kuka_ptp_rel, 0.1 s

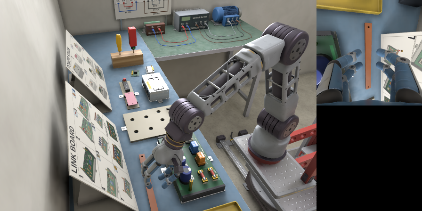R joints -15 17 99 0 40 15, 913 155 52, 39 10 -92, 92 -2 39, 34, tips 19 -25 146, 18 25 146, -18 25 147, -18 -25 147. Torso joints 148. Base. Camera 1037 591 715, -23 -75 -62, -96 29 0

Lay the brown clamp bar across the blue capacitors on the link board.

PTP_REL {A1 0.10, A2 -0.05, A3 0.10, A4 0.06, A5 -0.06, A6 -0.14}
GRIP(34.2)
